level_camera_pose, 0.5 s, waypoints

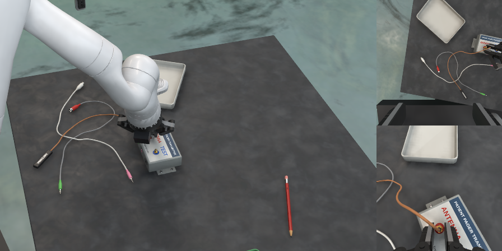R -56 994 1075, 5 86 50, 99 1 -11, 15. L -229 723 1221, 0 100 0, 51 0 -86, 85. Camera 1903, 3 67 74, 100 -4 0
R486749519505586550599501489015 L443681555500600500551500414085

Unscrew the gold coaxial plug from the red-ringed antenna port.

R487748519497587550600500506007
